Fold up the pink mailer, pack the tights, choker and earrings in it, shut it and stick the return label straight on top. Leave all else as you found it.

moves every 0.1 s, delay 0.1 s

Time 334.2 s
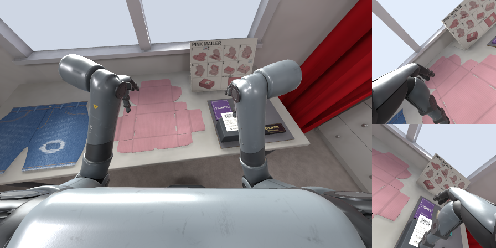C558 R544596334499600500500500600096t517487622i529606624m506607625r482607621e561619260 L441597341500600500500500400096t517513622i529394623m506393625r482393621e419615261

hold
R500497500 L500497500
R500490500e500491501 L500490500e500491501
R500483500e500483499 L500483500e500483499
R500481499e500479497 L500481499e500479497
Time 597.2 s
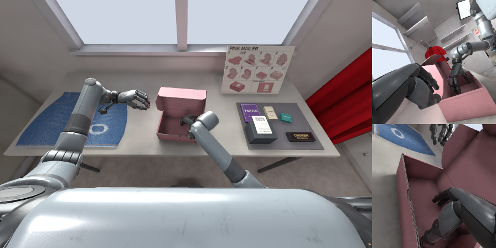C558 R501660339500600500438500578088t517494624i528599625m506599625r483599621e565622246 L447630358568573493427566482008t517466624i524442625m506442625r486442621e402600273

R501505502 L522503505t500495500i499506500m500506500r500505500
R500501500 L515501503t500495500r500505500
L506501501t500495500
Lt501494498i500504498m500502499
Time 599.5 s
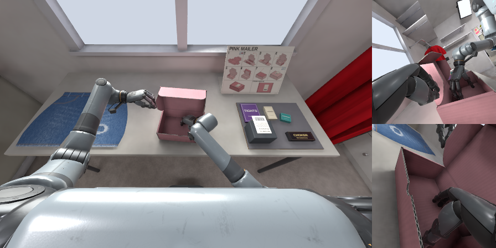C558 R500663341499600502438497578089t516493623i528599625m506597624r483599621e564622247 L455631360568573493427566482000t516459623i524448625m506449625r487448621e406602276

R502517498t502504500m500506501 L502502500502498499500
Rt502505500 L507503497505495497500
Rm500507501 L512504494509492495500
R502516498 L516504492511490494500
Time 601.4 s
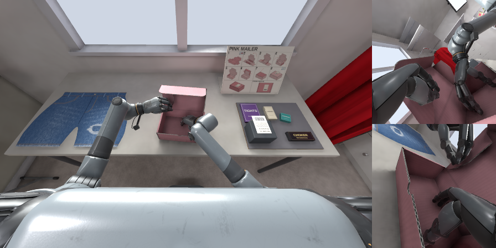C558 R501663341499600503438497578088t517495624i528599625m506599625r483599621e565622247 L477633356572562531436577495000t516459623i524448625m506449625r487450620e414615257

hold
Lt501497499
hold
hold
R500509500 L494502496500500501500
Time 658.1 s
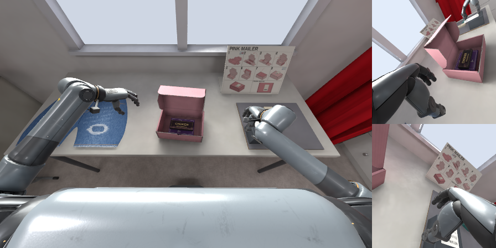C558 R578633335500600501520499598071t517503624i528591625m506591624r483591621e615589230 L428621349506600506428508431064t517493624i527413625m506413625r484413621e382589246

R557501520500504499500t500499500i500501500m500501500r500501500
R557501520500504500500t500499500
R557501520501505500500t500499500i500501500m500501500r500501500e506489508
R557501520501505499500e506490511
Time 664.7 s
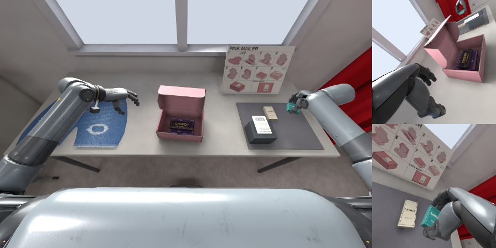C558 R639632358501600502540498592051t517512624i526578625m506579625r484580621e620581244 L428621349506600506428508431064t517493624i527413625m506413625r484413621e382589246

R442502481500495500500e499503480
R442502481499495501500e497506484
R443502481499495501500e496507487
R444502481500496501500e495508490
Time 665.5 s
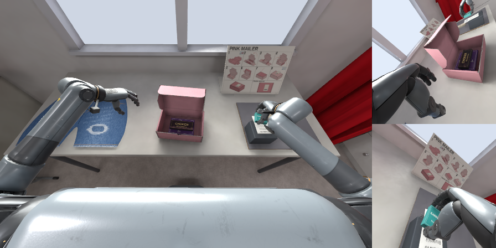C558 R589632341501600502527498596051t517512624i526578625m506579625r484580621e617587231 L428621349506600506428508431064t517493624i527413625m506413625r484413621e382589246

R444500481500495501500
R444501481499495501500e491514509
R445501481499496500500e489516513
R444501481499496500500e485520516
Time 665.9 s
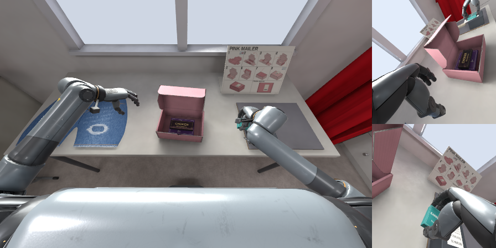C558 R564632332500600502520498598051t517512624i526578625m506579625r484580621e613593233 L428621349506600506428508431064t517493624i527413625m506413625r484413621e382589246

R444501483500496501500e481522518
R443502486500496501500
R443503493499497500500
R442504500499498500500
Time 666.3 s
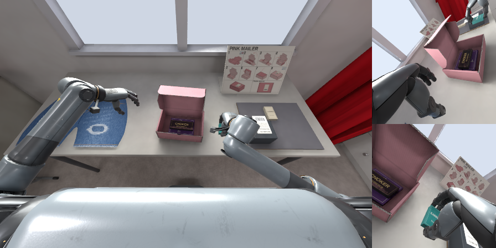C558 R539633325500600503514497599051t517512624i526578625m506579625r484580621e604603241 L428621349506600506428508431064t517493624i527413625m506413625r484413621e382589246

R442505507
R442506511
R443505512e455512534
R444505514e456507533
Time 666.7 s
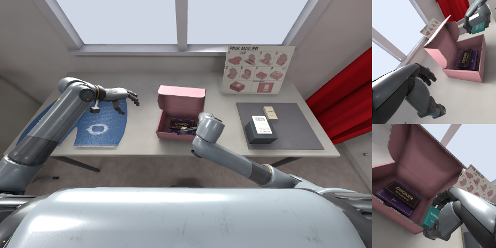C558 R513635326501600502512498599051t517512624i526578625m506579625r484580621e585613256 L428621349506600506428508431064t517493624i527413625m506413625r484413621e382589246

R453506521e461502529
R464507529
R475508536500500502500
R486510537
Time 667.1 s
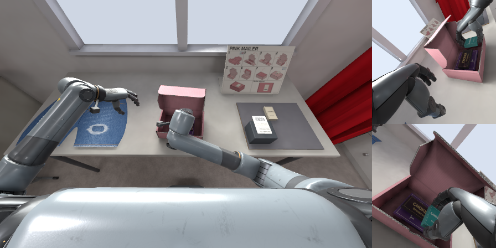C558 R492637336501600502512498599051t517512624i526578625m506579625r484580621e567615270 L428621349506600506428508431064t517493624i527413625m506413625r484413621e382589246

R494519527
R498528513
R501529504
R502524501e504501497
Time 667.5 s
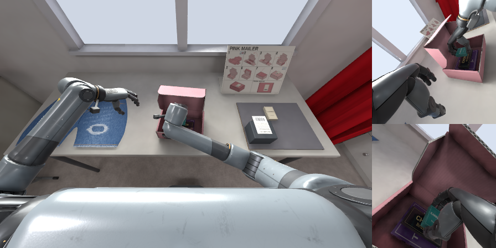C558 R487645347500600501512499599051t517512624i526578625m506579625r484580621e561613274 L428622349506600506428508431064t517493624i527413625m506413625r484413621e382589246

R502514500t500515499r500497499
hold
hold
hold
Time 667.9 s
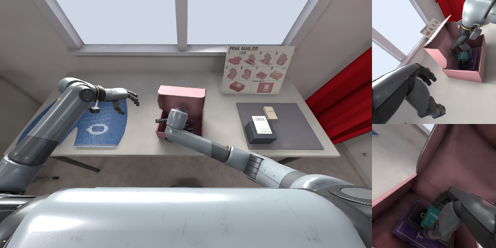C558 R487652347500600502512498599051t517511624i526578624m506579624r485579621e562613274 L428622349506600506428508431064t517493624i527413625m506413625r484413621e382589246

R500500500
R500502500
R500504500
R500506500
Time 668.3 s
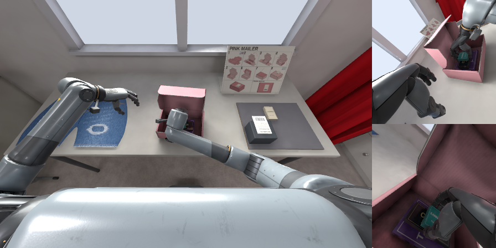C558 R487652347500600502512498599051t517511624i526578624m506579624r485579621e562613274 L428621349506600506428508431064t517493624i527413625m506413625r484413621e382589246

R500506500
R500506500
R500500500t501516498i500493500r500498500
hold
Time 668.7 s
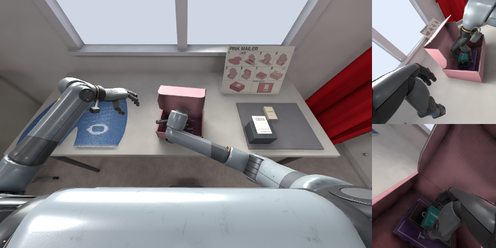C558 R487654348500600502512498599051t517511624i526578624m506579624r485579620e562614274 L428621349506600506428508431064t517493624i527413625m506413625r484413621e382589246

R500500500
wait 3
R501500500t500512499i500494499r500498500
R501499500t500505500i500498500m500498500r500499500
Rt500499500i500501500m500501500r500501500
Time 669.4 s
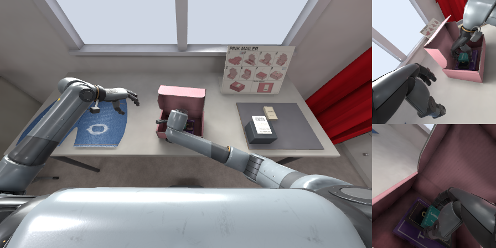C558 R487654347500600502512498599051t517511624i526578625m506579624r484579621e562614273 L428621349506600506428508431064t517493624i527413625m506413625r484413621e382589246

Rt500499500
Rt500499500i500502500m500502500r500502500
Rt500498500i500503500m500503500r500503500
Rt500496500i501506500m500506500r500505500
Ri501506500r500505500
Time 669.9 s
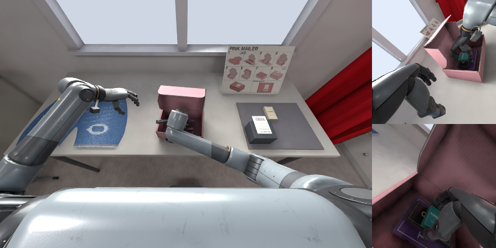C558 R487654347500600502512498599057t517508624i527582625m506582625r484582621e562614273 L428621349506600506428508431064t517493624i527413625m506413625r484413621e382589246

R500499500t500499500 L501499500
R500492500 L504489503495496498500
R500483499m500501500r500502500 L508477507489491495500
R503470492m500501500r500501500 L511467511485487493500
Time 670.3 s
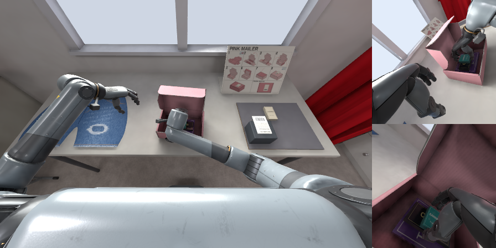C558 R487651347500600502512498599064t517506624i527587625m506586625r484586621e562614274 L429618350508600501431506428064t517493624i527413625m506413625r484413621e382589248

R507460483m500501500 L513462512482484491500
R511468466500497500500e517503487 L514460512482483491500
R513482452501494502500t500502500i500499500m500498500r500498500e527506476 L515460513481483491500
R507494455501491504500i500500499m500499500e529505473 L519464514480483492500
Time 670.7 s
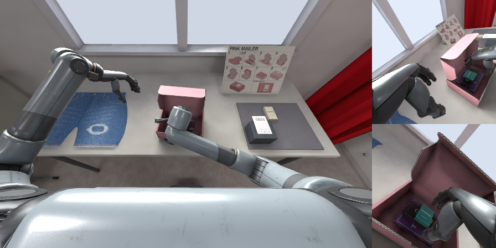C558 R491638336499600503509497600064t517506624i527587625m506587625r484587621e566614271 L435602354523595478450493414064t517493624i527413625m506413625r484413621e383584261

R498499468502488506500t500507500i500497500m500498500r500495500e524501479 L525470516480484493500t500499500i500501500m500501500r500501500
R493502477502486507500t500503500m500496500 L533480520480484493500
R491503482501486507500m500499500r500495500 L540491522480484495500t500498500i500502500m500502500r500502500
R491503483501486507500t500505500i500495500m500497500 L546497523479485496500t500496500m500501500
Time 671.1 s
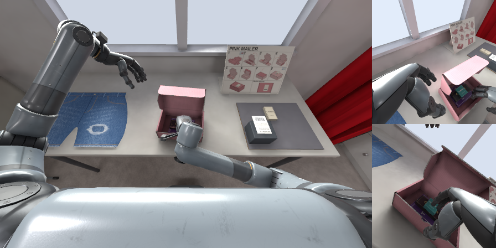C558 R490637323489599505491494599057t517511624i527584625m506584625r484583621e577615261 L448590361541581459471469410062t517493624i527414625m506414625r484414621e388579279

R491503483502487507500t500503500i500497500m500496500r500496500 L549500523479486497500t500498500m500502500
R491503484502487507500t500504500i500496500m500495500r500496500 L549504523480486497500t500497500i500502500r500501500
R491503484502487507500t500503500i500495500m500495500r500495500 L546509522482487498500t500501500i500501500
R491503484502487507500t500504500i500495500m500495500r500496500 L533523516488491499500t500501500
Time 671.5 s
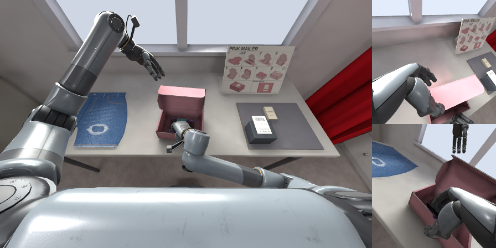C558 R485638316478597504472489595049t517515624i527580625m506580625r485578621e584614256 L470590371554564445487442420058t517490624i527416625m506416625r484415621e403576296

R491502484502487507500t500504500i499494500m500495500r500495500 L519535508495495499500t500501500
R490503484502487507500t500504500i499494500m500495500r500496500 L512532498
R490503484502487507500t500504500i499494500m500495500r500495500 L512522490
R492504487502489506500t500504500i500495500m500495500r500496500e512493501 L512514488
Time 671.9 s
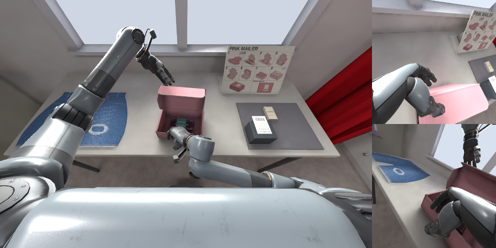C558 R481640309467594502455482587037t517519624i526572625m506573625r485572621e591611253 L479603373559559444491436424058t517491624i527416625m506416625r484415621e412579299

R494507490501491505500t500505500i499494500m500495500r500495500e509494502 L510510490
R495509494501493504500t500505500m500495500r500496500 L506506495
R495510496501494503500t500505500i500495500m500495500r500495500
R495512499t500505500i500496500m500495500r500496500
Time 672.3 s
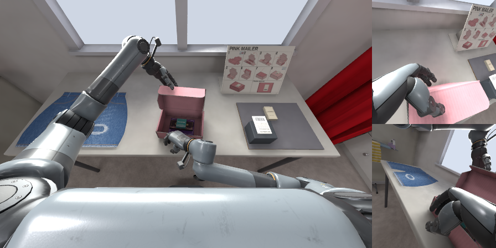C558 R478643305461592499445477580025t517525624i525566625m506567625r486566621e594609253 L483606369559559444492436423058t517491624i527416625m506416625r484415621e411583297

R496514501500498501500t500505500i500495500m500495500r500495500
R497515502t500505500m500495500r500496500
R498515503t500505500i500495500m500495500r500495500
R499515503t499505500m500495500r500496500
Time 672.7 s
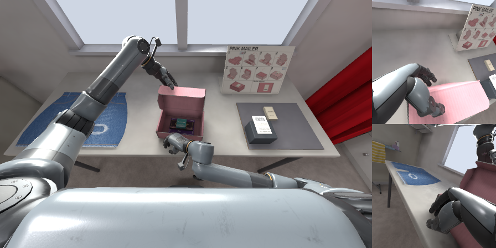C558 R476649305460591498443476579014t517531624i525561625m506561625r486561621e593610253 L483606370559559444491436424058t517491624i527416625m506416625r484415621e411583297

R499515503t499506500i500495500m500495500r500495500
R498516506t500506500i499493500m500494500r500495500
R497516509t500506500m500494500r500495500
R498513511t500506500r500496500
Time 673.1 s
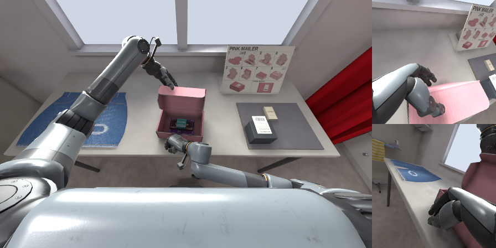C558 R475656307459591498443476579000t517537624i524554626m506554625r487555621e591611252 L483606370559559444491436423058t517491624i527416625m506416625r484415621e411583297

R499508510t500506498i500495498m500498499
R500504506t501507498m500498499
R500501502 L500500499
Rt501504499i500497499
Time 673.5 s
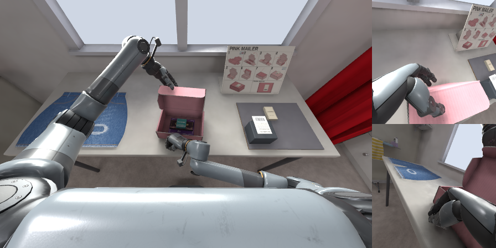C558 R474659311459591498443476579000t516541624i524552625m506551625r487552621e589612254 L483606369559559444491436424058t517491624i527416625m506416625r484415621e411583297

Ri500497499
hold
Ri500497499m500499500
hold
hold
Rt501503499m500499499
hold
hold
hold
Rt500504499
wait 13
L499503496502500500500t500498500i500501500m500501500r500502500
L499507491505500500500t500492500i500504500m500502500r500503500
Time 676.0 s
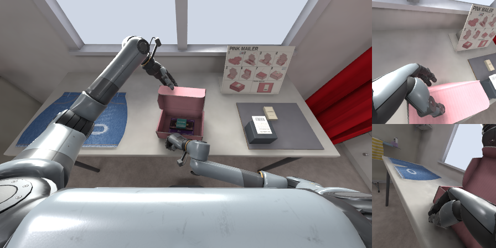C558 R474659311460591498443476579000t516541624i524552625m506551625r487552621e589612254 L483606369559559444491436424058t517491624i527416625m506416625r484415621e411583297

L498509485511500499500t500498500i500501500m500501500r500502500
L497509481515500498500t500494500i500503500m500502500r500505500
L497508479517500498500t500501500i500501500m500501500r500501500
L498508478518500499500
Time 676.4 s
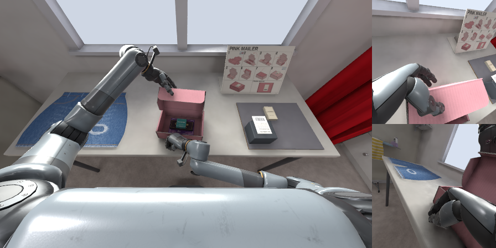C558 R474659311459591498443476579000t516541624i524552625m506551625r487552621e589612254 L482610364559566454491448415054t517488624i527418625m506417625r484418621e405589289

L498509479518501500500t500496500i500502500m500501500r500501500
L499509480518501501500t499493500i500503500
L499509480518501502500r500501500
L499510481518501503500t499494499i500503499m500503499
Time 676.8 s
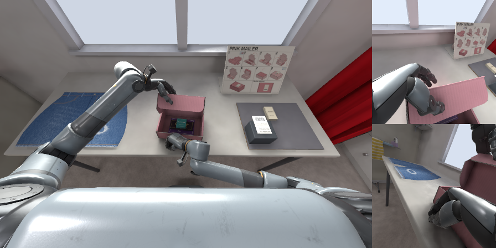C558 R474659311459591498443476579000t516541624i524552625m506551625r487552621e589612254 L481613356559576473490474404050t518486624i527421625m506419625r484419621e397595274

L499511482518500504500t499494499i500503499m500504499
L499512482518500505500i500503500
L499513483518500505500t499499500i500501500m500501500
L500513484517499506500t499503501i500498501r500502500
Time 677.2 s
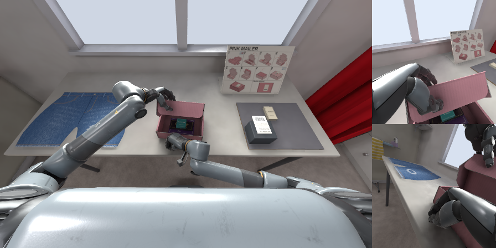C558 R474659311459591498443476579000t516541624i524552625m506551625r487552621e589612254 L480617349555584495489501401040t518480623i526424624m506422624r484418621e393600259

L500513485517498507500t499505501i500497501m500499501
L500513485517498507500i500497500r500503500
L501513485516497507500t499503500r500504500
R502499498 L501513487516496508500
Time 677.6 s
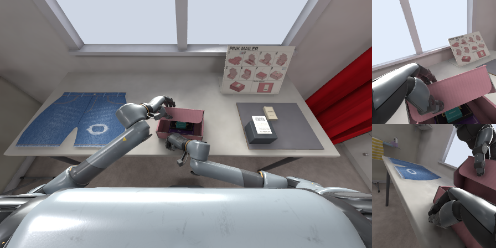C558 R474659311459591498443476579000t516541624i524552625m506551625r487552621e589612254 L480622343546587518490526404047t517484624i526422625m506421625r484418621e396605244

R515498492 L501513489516496509500r500504499
R531495487t501503499 L501513490515495510500r500504499
R542490487501501498500t501501499i500499499m500501500r500501500e535478483 L502514489515494510500i500501500r500504499
R547487490502502496500t501500500i500501500m500502500r500502500e537472484 L502514490515494510500r500501500e538511459
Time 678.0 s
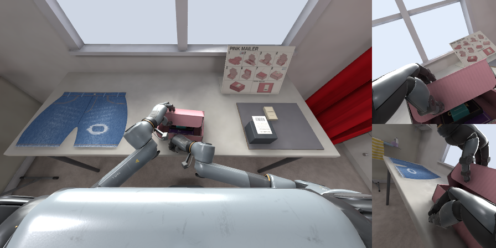C558 R481658308460591498443476579000t516541624i524552625m506551625r487552621e595609250 L480627339534585541491546412049t517486624i526421624m506421625r485421621e406612228

R547486494502502495500t500493500i501507500m500508501r499508500 L501515491515493509500t500494499i500503500m500502499e546508457
R546485496502502495500t500497500i500503500m500503500r500503500 L501517492514492508500t500493499i500503500m500503499e563504453
R545485497502502495500t500493500i501507500m500507500r499507500 L502519492507493509500i500503500e555500465
R545485497502502495500t500498500i500502500m500502500r500501500 L502518492499494509500i500504500m500504500r500502500e526499486
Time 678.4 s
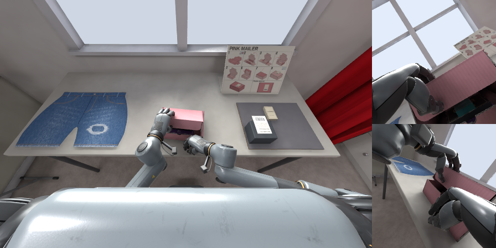C558 R502652305466594503444477580003t517537624i524557625m506557625r487557621e611595243 L480632336517576562493564424046t517484623i526422624m506421625r485421621e426616209

R544485498502502495500t500493500i501506500m500507500r499507500 L500512495492496506500t500495500i500504500m500504500r500501500e503502502
R543485499503502494500t500498500i500502500m500502500r500502500 L499507497486498504500t500497500i500503500m500503500e492504513
R541485503503504495500t500493500i501507500m500506500r499507500 L500504497485500502500t500499500i500500499m500500499e489504516
R538484509503505496500t500498500i500502500m500502500r500501500 L500503496487501501500t500501500i500499500m500499500e491504514
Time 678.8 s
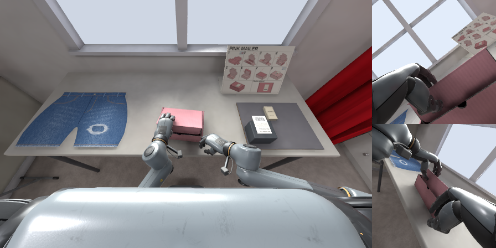C558 R523645304473596507445479581014t517532624i525562625m506562625r486562621e621577236 L480637333506583555491556417041t517481623i526425625m506424625r485422621e431616208

R533482517503507496500t500494500i501506500m500507500r499506500 L500501496488500501500t500501500i500499500m500499500r500499500
R530481523504510497500t500499500i500501500m500502500r500501500 L500501496489500502500
R527480529505512497500t500493500i501506500m500506500r499507500 L501501496490500501500t500502500i500499500m500500499r500498500
R524480532505512497500t500498500i500502500m500501500r500502500 L500502496491500501500t500503500i500498500m500499500r500497500
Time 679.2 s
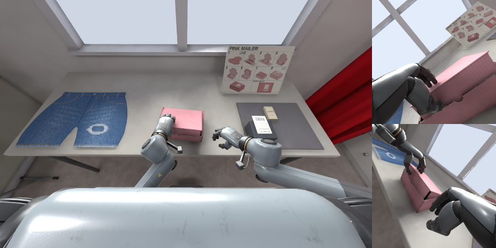C558 R538637311480597515454477586023t516527624i525567625m506567625r486567621e625564231 L480638330504592539490540409044t517482623i526422624m506420625r485422621e428618214

R524479534505513498500t500493500i501507500m500506500r499506500 L499503497491500501500t500509500i501491500m500492500r499492500
R524479535505513498500t500499500i500501500m500501500r500501500 L499503497491500501500t500504500i500496500m500497500r500498500
R524479535505513497500t500494500i501506500m500506500r499506500 L500503497491500501500t500507500i501494500m500493500r500495500
R523479533505513497500t500498500i500501500m500501500r500501500 L500506497490500501500t500503500i500499500m500497500r500499500
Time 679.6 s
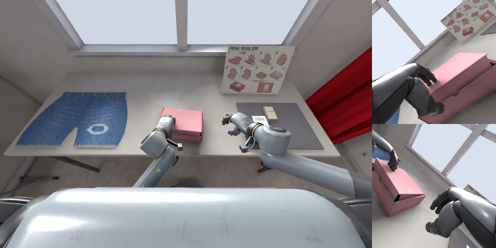C558 R550628326487596525470472591033t516522624i526572625m506572625r485572621e626561233 L480639328503596527489527404057t517488623i527416625m506415624r484416621e429619218

R520482529505511498500t500493500i501506500m500507500r499506500 L500507498490500501500t500508500i501494500m500492499r499493500
R516486523504509499500t500493500i501507500m500507500r499507500 L500507498490500501500t500507500i501494500m500491500r499494500
R509492513503505499500e500500505 Lm500492500
Re500498503 L500502500498500500500
